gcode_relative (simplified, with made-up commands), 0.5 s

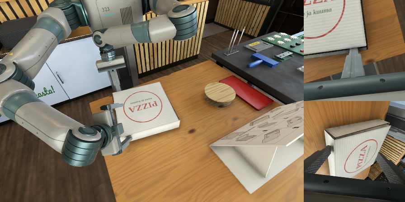R 585 -187 99, -58 46 -68, -71 14 69, 128. L 345 -139 67, 25 -4 -97, -19 -98 -1, 0. Base. Camera 952 -224 571, -63 28 -72, 46 89 -6

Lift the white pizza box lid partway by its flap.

T1 G91 G1 X0.3 Y-0.3 Z-0.7 A-0.1 B-0.3 C0.3 S128.0
T2 G91 G1 X6.2 Y-1.7 Z8.6
